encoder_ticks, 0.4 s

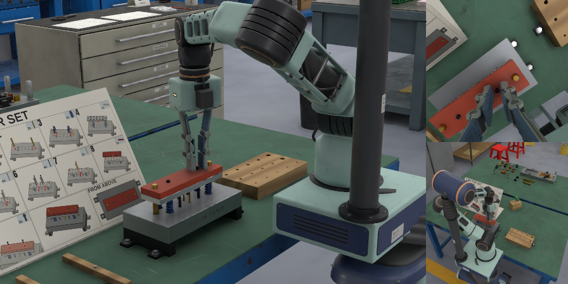R joints -99 58 -105 132 56 79 -12, 319 133 964, 0 0 -100, -36 -93 0, 16. Torso joints 319. Base. Camera -624 1220 1484, 60 -73 -32, -77 -63 -1
917,2706,855,3548,2689,2944,1911,16,319,0,0,2048

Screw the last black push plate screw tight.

870,2552,897,3548,2590,2821,1391,16,318,0,0,2048
